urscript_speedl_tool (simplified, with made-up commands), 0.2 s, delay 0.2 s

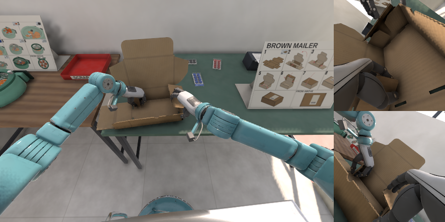R 46 418 345, -26 86 44, -43 -51 75, 76, tips 15 1 124, 21 90 126, 4 92 125. L -146 495 424, -8 98 16, -89 0 -46, 1, tips 16 -34 123, 23 -52 117, 4 -49 112. Base. Camera 512, 0 79 61, 100 0 0

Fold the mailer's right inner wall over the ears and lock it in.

right: speedl(in_tool([0.007, -0.004, 0.028, 0.30, 0.14, -0.16]), a=5)
right: rq_move(54)
right: set_thumb([0.000, 0.000, 0.000])
right: set_index([0.005, 0.001, -0.005])
right: set_middle([0.000, 0.000, 0.000])
left: speedl(in_tool([0.000, 0.000, 0.000, 0.00, 0.00, 0.00]), a=5)
left: rq_move(255)
left: set_thumb([0.000, 0.000, 0.000])
left: set_index([0.000, 0.000, 0.000])
left: set_middle([0.000, 0.000, 0.000])
set_base([0.000, 0.000, 0.00])
